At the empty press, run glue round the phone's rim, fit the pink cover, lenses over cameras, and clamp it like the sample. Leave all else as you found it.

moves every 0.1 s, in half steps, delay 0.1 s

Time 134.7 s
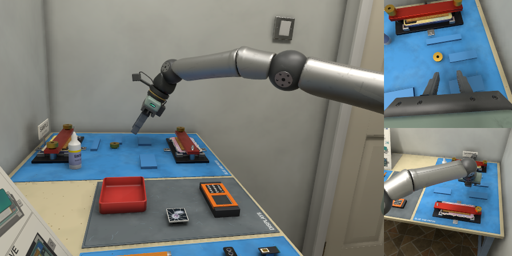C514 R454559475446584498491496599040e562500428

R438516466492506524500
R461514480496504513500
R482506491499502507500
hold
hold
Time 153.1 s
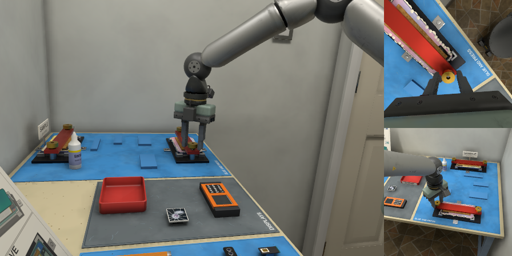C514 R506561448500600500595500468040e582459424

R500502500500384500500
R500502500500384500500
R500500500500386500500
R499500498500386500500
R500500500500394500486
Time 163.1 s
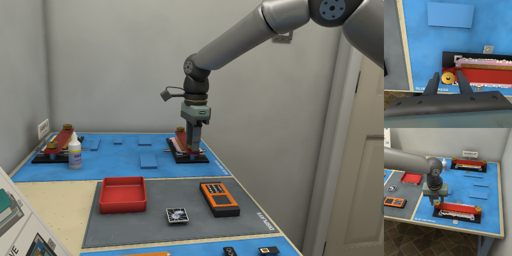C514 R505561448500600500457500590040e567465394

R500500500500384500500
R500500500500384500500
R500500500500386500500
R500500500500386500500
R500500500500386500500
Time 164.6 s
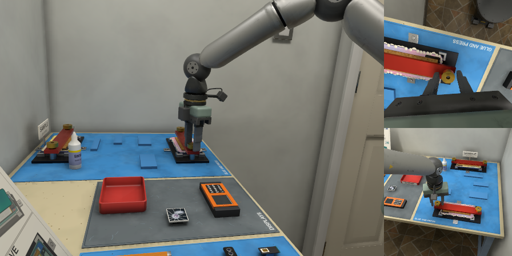C514 R505561448500600500567500426040e580459421

R500500500500386500500
R500500500500386500500
R502500499500386500500
R500502500500386500500
R500500500500386500500
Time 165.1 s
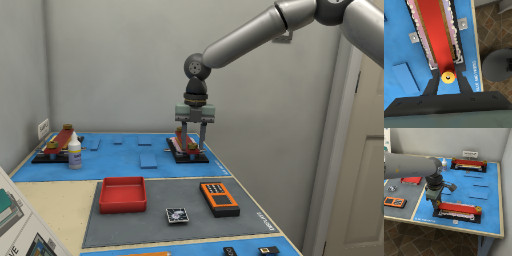C514 R506562448500600500596500527040e583461429

R500500500500386500500
R500500500500386500500
R500500500500394500460
R500500500500434500500
hold
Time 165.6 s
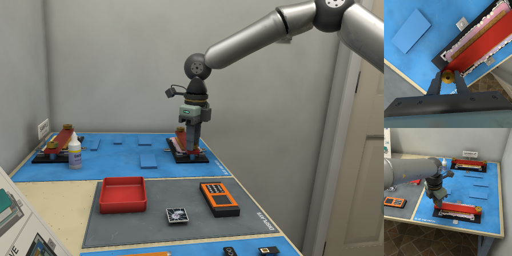C514 R506561448500600501535499594029e586463437

hold
hold
hold
R500502500498548501500
R500502500498598501500
R500502500500614500500
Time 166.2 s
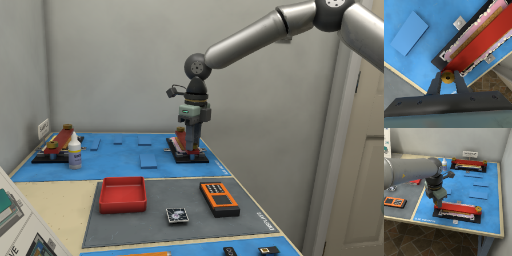C514 R506561448500600500566500576029e585462434

R499502498500614500500
R499502498500614500500
R499502498500614500500
R499502498500614500500
R499502498500614500500
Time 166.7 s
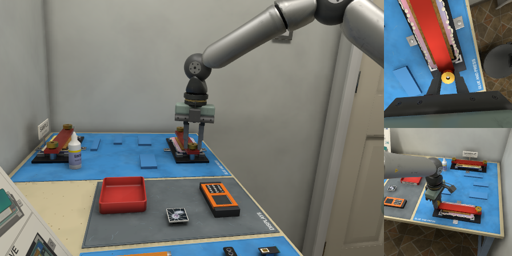C514 R506561448500600500597500476029e582460425

R497502499500614500500
R497502499500614500500
R497502499500614500500
R497502499500614500500
R497502499500616500500
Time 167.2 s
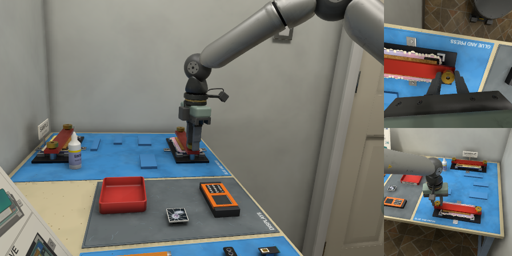C514 R506562448500600500522500402029e578459416

R497502499500616500500
R497502499500614500500
R498502501500614500500
R498502501500614500500
R498502501500614500500
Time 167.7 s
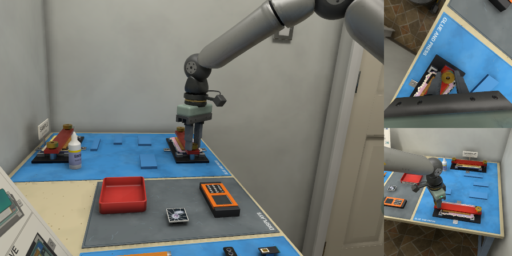C514 R506562448500600500422500437029e574460408

R498502501500614500500
R498502501502614499500
R498502501502616499500
R498502501500616500500
R498502501500614500500
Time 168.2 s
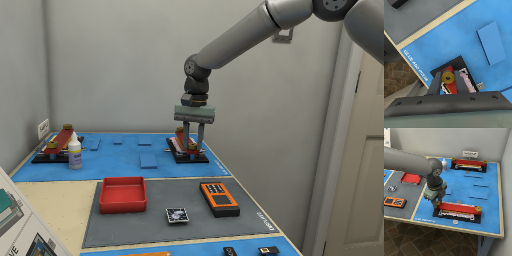C514 R506562448500600500409500542029e570462399

R498502501502614499500
R498500501502614499500
R500500500500600500511
R500500500500524500500
R500500500500444500500
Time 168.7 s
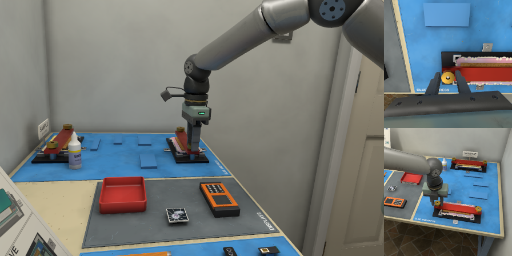C514 R506562448500600500467500594040e567466393

R501500502500410500500
R501502502500404500500
R499500498500404500500
R500500500500404500500
R500500500500404500500
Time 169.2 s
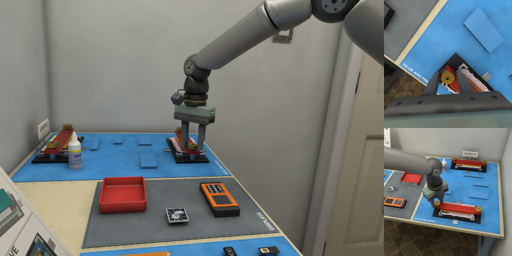C514 R506562448500600500405500532040e571462400

R500500500500404500500
R500500500500404500500
R500500500500404500500
R500500500500404500500
R500500500500410500460
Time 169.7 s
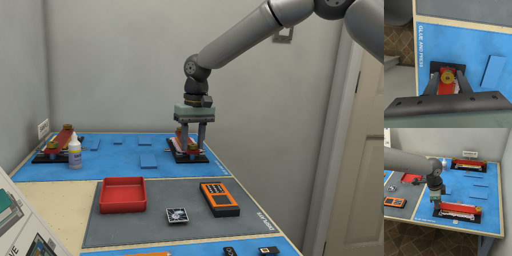C514 R505562448500600500418500443040e574460407

R500500500500446500500
R500500500500482500500
hold
hold
hold
R500500500500544500500
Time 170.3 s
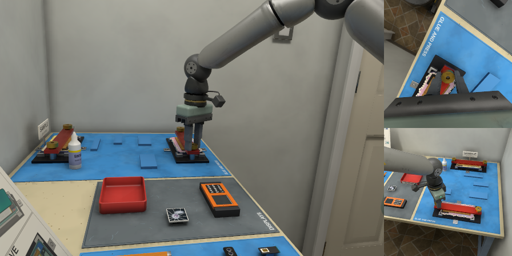C514 R506562448500600500434500425029e575459409

R500500500500586500500
R499500498500598500500
R499500498500598500500
R499500498500600500500
R499500498500600500500
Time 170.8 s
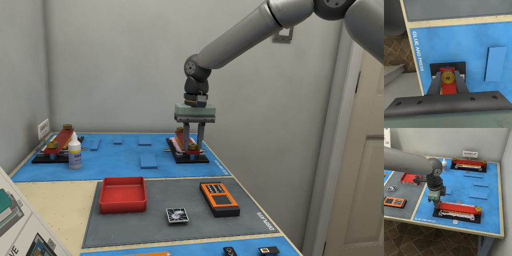C514 R506562448500600500400500495029e572461402

R499500498500598500500
R498500501500592500500
R498500501500560500500
hold
hold
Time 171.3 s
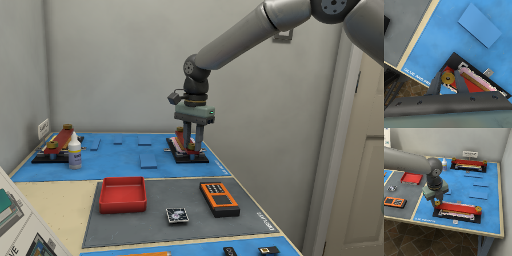C514 R505562448500600500421500561029e569463398

hold
R501500502500502500515
hold
hold
hold
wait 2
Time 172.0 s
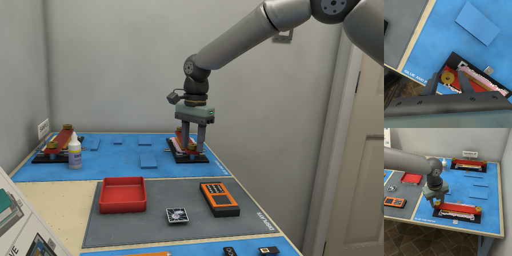C514 R506562448500600500422500563044e569463398

R500494500
R500484500
R504468498500500500536
R507456496
R516444492
